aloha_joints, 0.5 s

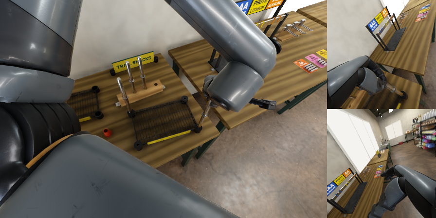R joints -9 41 47 131 -115 76 -114, 466 -346 410, 59 61 -53, 72 -70 0, 96, tips 17 -13 122, 29 106 123, 6 107 125, -18 107 121. L joints 120 45 -106 121 -105 73 -58, 436 20 239, 3 -1 -100, -94 -33 -2, 3, tips 19 -38 123, 24 -53 123, 6 -61 124, -13 -41 58. Torso joints 752. Base. Camera 111 32 643, 47 25 -85, 47 -88 0
[2.095, 0.792, -1.858, 2.107, -1.834, 1.282, -1.019, 0.03, 0.019, -0.038, 0.123, 0.024, -0.053, 0.123, 0.006, -0.061, 0.124, -0.013, -0.041, 0.058, -0.158, 0.719, 0.822, 2.293, -2.001, 1.323, -1.988, 1.00, 0.017, -0.013, 0.122, 0.029, 0.106, 0.123, 0.006, 0.107, 0.125, -0.018, 0.107, 0.121, 0.752, 0.000, 0.000, 0.000]

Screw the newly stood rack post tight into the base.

[2.095, 0.793, -1.857, 2.106, -1.833, 1.283, -1.020, 0.14, 0.019, -0.032, 0.123, 0.024, -0.060, 0.124, 0.006, -0.067, 0.125, -0.013, -0.041, 0.057, -0.158, 0.719, 0.822, 2.294, -2.001, 1.322, -1.988, 1.00, 0.017, -0.013, 0.122, 0.029, 0.106, 0.124, 0.006, 0.107, 0.125, -0.018, 0.107, 0.121, 0.753, 0.000, 0.000, 0.000]
